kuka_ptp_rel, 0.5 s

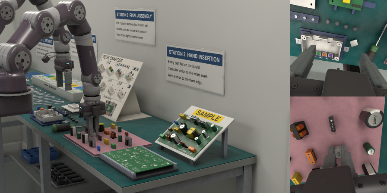R joints -23 48 17 101 1 13 111, 406 -43 18, 0 1 -100, -100 0 0, 14. L joints 16 29 11 110 0 30 -16, 419 291 154, 0 0 -100, 0 -100 0, 94. Torso joints 764. Base. Camera -356 -1762 555, 49 84 -21, 86 -51 -1

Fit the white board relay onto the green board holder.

R: PTP_REL {A1 3.03, A2 -5.55, A3 -0.75, A4 3.45, A5 -0.14, A6 2.92, A7 -2.92}
R: GRIP(9.6)
L: PTP_REL {A1 -0.05, A2 -0.01, A3 0.00, A4 0.00, A5 -0.03, A6 0.01, A7 0.08}
